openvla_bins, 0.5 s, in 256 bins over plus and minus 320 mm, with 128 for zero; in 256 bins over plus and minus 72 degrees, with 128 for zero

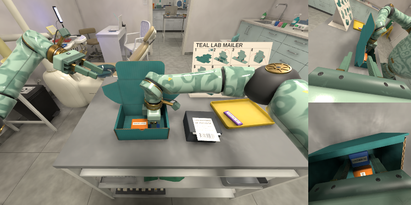R -2 98 516, 0 74 68, 2 68 -74, 60. L -225 -117 446, 89 39 25, -3 57 -82, 44. Base. Head 0 43. Camera 1292, 0 -73 -68

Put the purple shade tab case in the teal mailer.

128 111 112 128 128 128 140 128 128 128 128 128 128 102 128 128 128 128 128
